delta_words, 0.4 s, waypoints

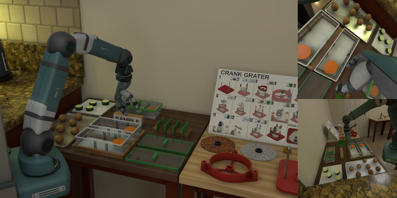R -83 677 1543, 53 80 -29, -66 60 45, 39, tips 15 10 124, 15 84 126, 6 44 74. Base. Camera 797, 0 38 93, 100 1 0

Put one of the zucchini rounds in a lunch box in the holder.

R left 51 up 1 away 115 tipaway 9 cw 25 open 1t500500500i499500500m500500500
